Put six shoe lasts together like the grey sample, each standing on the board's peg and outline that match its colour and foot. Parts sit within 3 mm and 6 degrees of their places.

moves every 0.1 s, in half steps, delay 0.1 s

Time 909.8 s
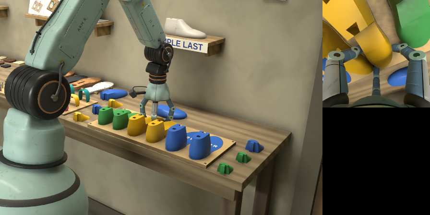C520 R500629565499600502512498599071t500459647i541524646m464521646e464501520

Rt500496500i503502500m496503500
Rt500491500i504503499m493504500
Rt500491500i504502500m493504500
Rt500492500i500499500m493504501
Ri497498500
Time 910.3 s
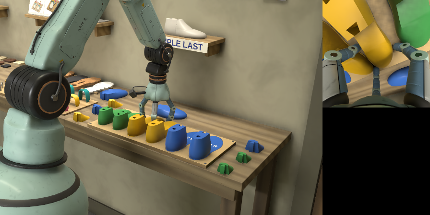C520 R500629565499600502512498599083t500451646i546527646m459524646e464501520

R500496500t500501500m495502501
R500488500
R502472501t500503500m500499500
R502454501m502499500
R502448504500506500500m503499500
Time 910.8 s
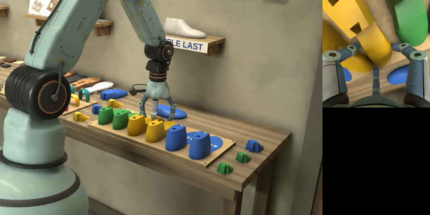C520 R500626565499600502512498599086t500450646i543525646m454526647e463500519

R504454512500518500500
R507470523500534500500t500493500i507504500m495503500
R512486535501550498500
R514498543501560498500t500494500
R515506544503564499500i502501500
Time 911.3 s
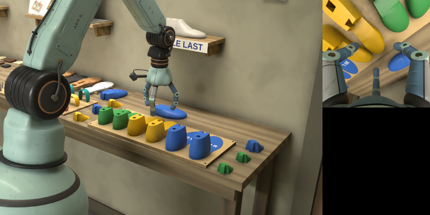C520 R502616571501600503541497591095t500444646i548528647m452528647e461498518

R515510544503564499500
R515512544504564500500
R515512544505566499500
R515512544505566499500
R514514543504564500500
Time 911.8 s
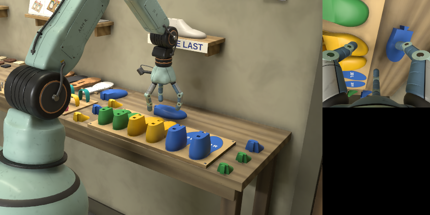C520 R506618582503600505584495555097t500443647i549528646m451528647e464503524

R515514541504562500500
R512510535504550500500
R506506525504536500500
R504504512503520499500
hold
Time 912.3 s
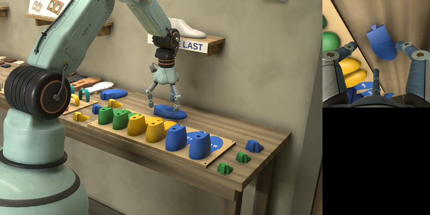C520 R509621592505600506600495507097t500443647i549528646m451528647e466509529

hold
R500500500500500500500
hold
hold
R501508505
R504518509
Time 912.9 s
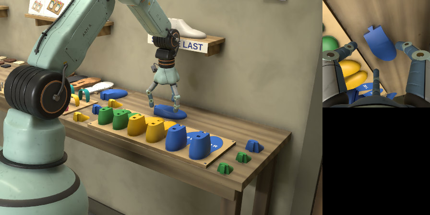C520 R510622593505600507600495504097t500443647i549528646m451528647e467510530

R505526510
R507532509500502500500
R504530505
R502528501
R500522500
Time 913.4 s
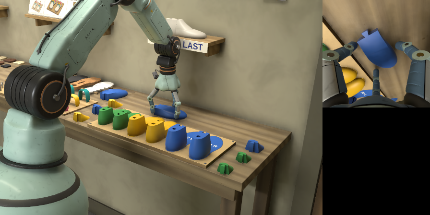C520 R511629595505600506600495503097t500443647i549528646m451528647e469514533

R500518500
hold
Rt500507500i495497500m505497500
Rt500513500i489494500m510494500
hold
